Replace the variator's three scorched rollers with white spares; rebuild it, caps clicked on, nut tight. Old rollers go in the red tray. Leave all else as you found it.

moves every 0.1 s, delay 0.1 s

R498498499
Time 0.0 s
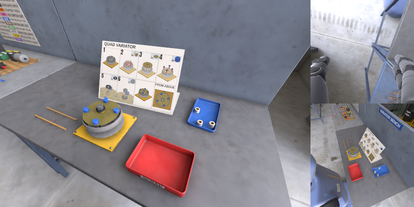C541 R689550347500600499403500523152t500408677i515590678m485590678e652456240 E514541

B499502502
B497507507
B493514513
B490522519
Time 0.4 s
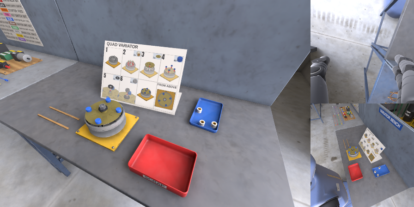C541 R688550347499600499403499523152t500408677i515590678m485590678e652456240 E514541

B487529526
B483535532
B480541537
R500499498 B477547542
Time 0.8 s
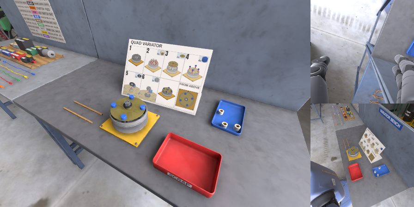C541 R688550347500600499403500523152t500408677i515590678m485590678e654455238 E514541

B475550546
B473554551
B471558554
B470561556
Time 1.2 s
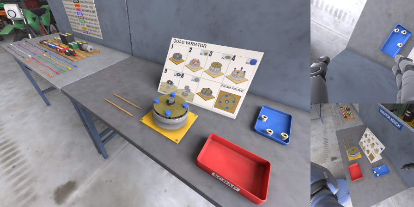C541 R688550347499600499403500523152t500408677i515590678m485590678e656456237 E514541

B469562557
B468562557
B468564558
B470561557
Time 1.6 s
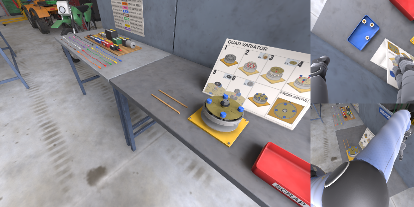C541 R689550346500600499403500523152t500408677i515590678m485590678e656456237 E514541

B469561556
B470558553
B473554550
B476549546
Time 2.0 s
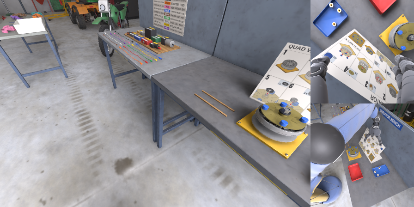C541 R689549346500600499403500523152t500408677i515590678m485590678e656456238 E514541

B478545541
B481539535
B484533530
B487527525
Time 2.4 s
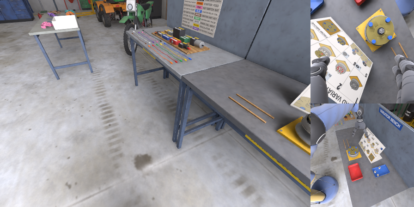C541 R689550346500600499403500523152t500408677i515590678m485590678e653456240 E514541

B491520518
B494513512
hold
hold
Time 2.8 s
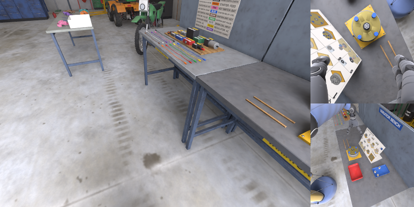C541 R690550347500600499403500523152t500408677i515590678m485590678e654456240 E514541

hold
hold
hold
hold
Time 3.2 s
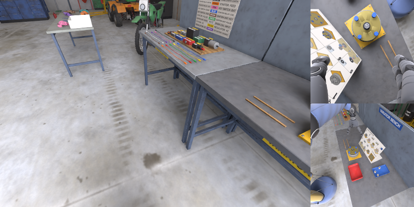C541 R689550347500600499403500523152t500408677i515590678m485590678e652456240 E514541

hold
hold
E499500
R498498499 E485500
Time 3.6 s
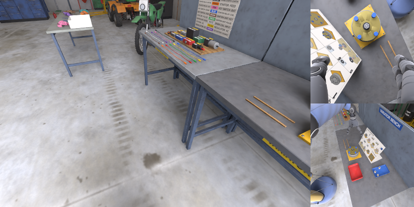C541 R689550347500600499403500523152t500408677i515590678m485590678e652456240 E514541

E459499
E425497
E393496
E371496
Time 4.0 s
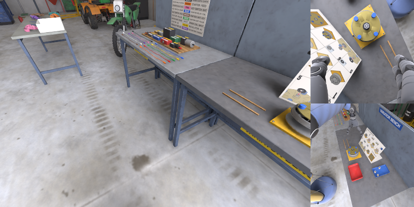C541 R661550381500600499400500503152t500408677i515590678m485590678e647456270 E502540

E363496
E370496
E389496
E420497
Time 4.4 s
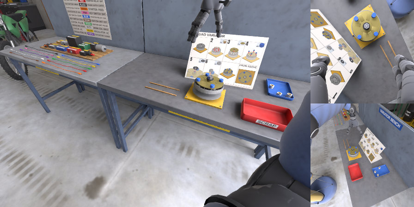C540 R538550445500600499418500443152t500408677i515590678m485590678e593456347 E466539

hold
hold
hold
hold
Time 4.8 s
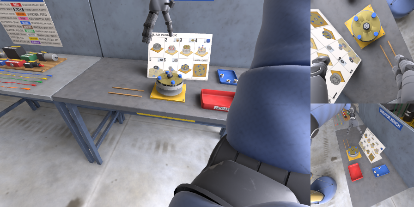C540 R505550448500600499427500432152t500408677i515590678m485590678e574456359 E457539

hold
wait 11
R500499498500502500500t500507500i500494500m500494500
R501500497500503500500t500512500i500488500m500488500
R502501496500505500500t500511500i500489500m500489500
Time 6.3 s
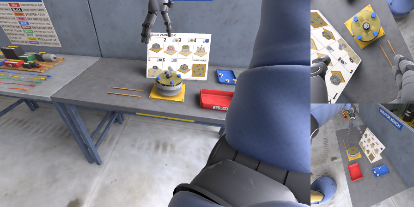C539 R504551448500600499426500433152t500412677i515586679m485587679e573457359 E457539

R502502495500506500500t500509499i500490499m500490499
R503504494501508500500t500507499i500489499m500489499
R503505494501510500500t500506500i500489500m500489500
R504505493500511500500t500506500i500488500m500488500e505503501
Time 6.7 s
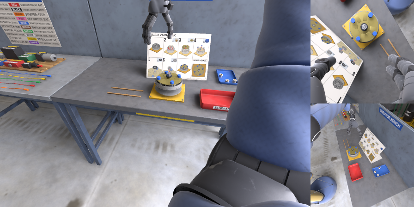C539 R505553446500600500419500441124t500425676i515571678m485571678e576458360 E457539

R504506493500512500500t500507500i500487500m500487500e501498497
R504506492500513500500t500508500i500488500m500488500e505501500
R504506491500514500500t500508500i500488500m500488500e510507504
R505508492500514500500t500508500i500488500m500488500
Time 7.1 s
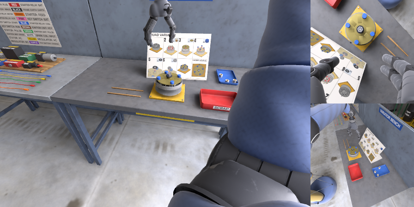C539 R507556444501600500410500457102t500433677i515557678m485557678e579458358 E457539

R505508493500514500500t500509500i500488495m500488495
R504507492500514500500t500509500i500488490m500488490
R504506492500513500500t500510500i500487483m500487483e507504500
R504506492500513501500t500510500i500488487m500488487e504499496
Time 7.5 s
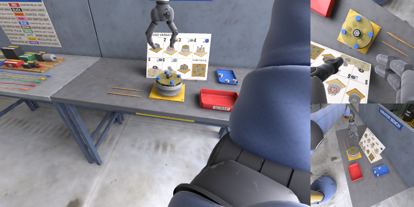C540 R509561441501600500402501480071t500445677i515539668m485539668e585461359 E457539

R504506491500514500500t500511494i500489492m500489492e506502499
R505507492500514500500t500512488i500497497m500497497e509507504
R505508493500513500500t500512484i500496499m500496499
R505507493500513500500t500512487
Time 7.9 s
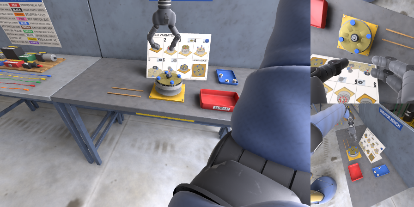C539 R511564438500600500400500499049t500458669i515530660m485530660e588462358 E457539

R504506492500514500500t500510493
R504506491500514500500t500505500i500499500m500499500e507504500
R504507492500514500500t500499504i500496499m500496499e504498496
R504507492500513500500t500494502i500499500m500499500e505501498
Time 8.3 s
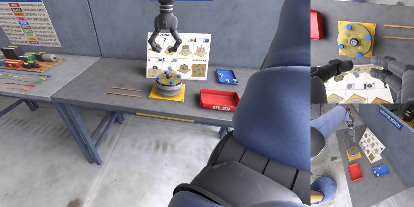C540 R513568435500600500403501523037t500468661i515527660m485527660e592463358 E457539

R504507492500513500500t500504497
R505507493500514500500t500505497
R505507492500514501500t500505498
R504507492500513501500
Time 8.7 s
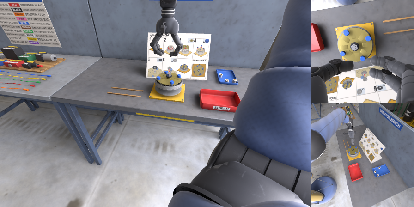C539 R515572433500600500408501540034t500470659i515527660m485527660e595465358 E457539

R504507492500513500500
R504507492500514500500e504502499
R504507492500514500500e501496495
R504506492500514500500e503500498
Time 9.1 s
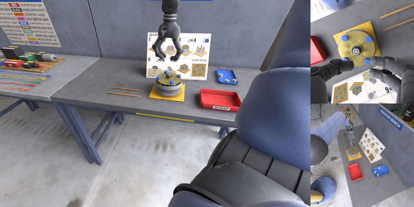C540 R517576430500600500419500559033t500471659i515527660m485527660e599468358 E457539

R504506492500513500500
R505507493500513500500
R504507493500512500500
R503507493500511500500
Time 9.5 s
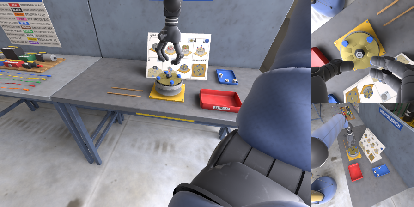C539 R519580427500600500434500575033t500471659i515527660m485527660e603470358 E457539

R503506494501510500500
R502507495501507500500
R502507496500505500500
R501506497500503500500
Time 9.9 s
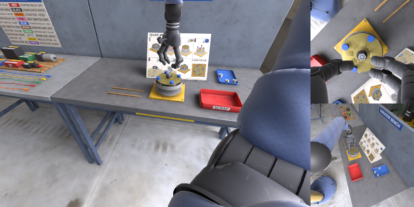C539 R520583426500600501443500582033t500471659i515527660m485527660e606472358 E457539

R500504498
hold
hold
hold
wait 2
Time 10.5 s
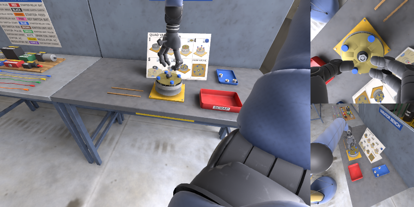C539 R520585425500600500444500583033t500471659i515527660m485527660e606474359 E457539

R500497497
hold
hold
hold
R500505498500506500500
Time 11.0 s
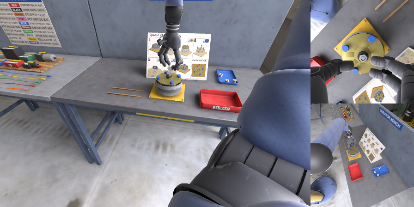C539 R520584425500600501444500583033t500471659i515527660m485527660e606474359 E457539

R500513498500512500500
R500519498500516500500
R500520498500516500500
R500517498500510500500
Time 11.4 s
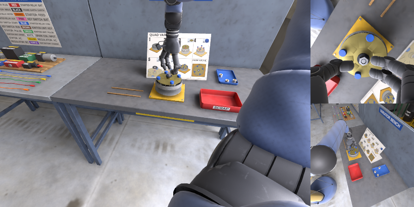C539 R520591425500600500460500592033t500471659i515527660m485527660e607477361 E457539

R500513498500504500500
R500505499
hold
R500498498
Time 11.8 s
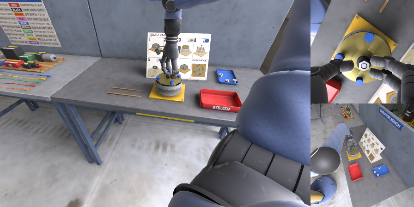C540 R520596425501600500466500594033t500471659i515527660m485527660e608481364 E457539

hold
Rt500504499i500496500m500496500
R499499499
Rt500504500i500495500m500495500
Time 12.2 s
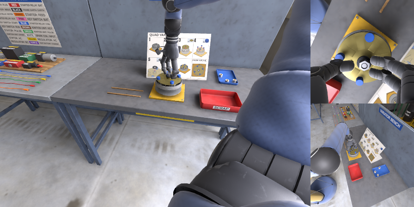C539 R520596425500600500466500594030t500473658i515525660m485525660e608481364 E457539

Rt500503500i500495500m500495500
Rt500503500i500495500m500495500
Rt500503500i500495500m500495500
Rt500503500i500495500m500495500
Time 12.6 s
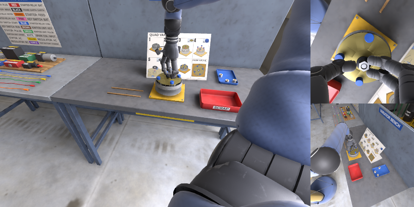C539 R520596425500600500466500594021t500477658i515520660m485520660e608481364 E457539

Rt500504500i500501500m500495500
Rt500504500i500501500m500495500
Rt500504500m500495500
Rt500504500m500494499
